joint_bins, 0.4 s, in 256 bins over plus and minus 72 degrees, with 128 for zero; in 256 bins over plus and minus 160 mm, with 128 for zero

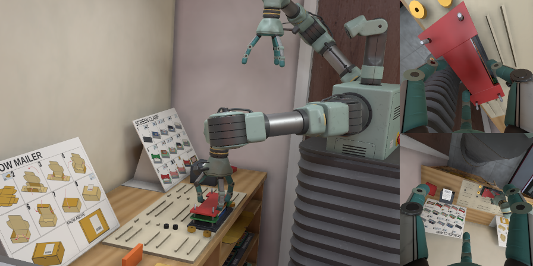R joints 132 9 -81 78 -107 144 113, 382 2 512, 0 0 -100, 0 100 0, 142, tips 0 -82 147, 71 41 147, -71 41 147. L joints 84 61 -98 124 -130 97 48, 393 292 70, 0 0 -100, 97 23 0, 84, tips 0 51 147, 43 -25 147, -43 -25 147. Torso joints 411. Base. Camera -282 1517 577, 51 -84 -20, -85 -53 6

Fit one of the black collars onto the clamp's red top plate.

128 128 128 128 128 128 128 255 128 128 128 128 128 128 128 128 128 138 114 128 118 135 133 101 107 128 116 128 118 134 128 138 134 128 128 128 128 128
